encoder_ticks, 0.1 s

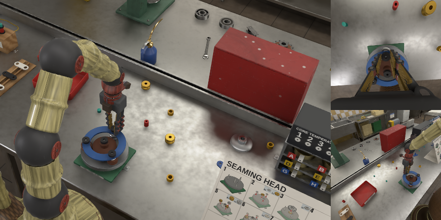R joints -23 5 30 107 0 38 -168, 466 189 122, 0 0 -100, 19 -98 0, 27. Torso joints 265. Base. Camera -287 -689 1467, 52 44 -73, 68 -73 5
1783,2106,2388,3260,2050,2486,141,27,265,0,0,2048

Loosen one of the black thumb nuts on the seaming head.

1784,2107,2385,3263,2053,2482,140,37,265,0,0,2048
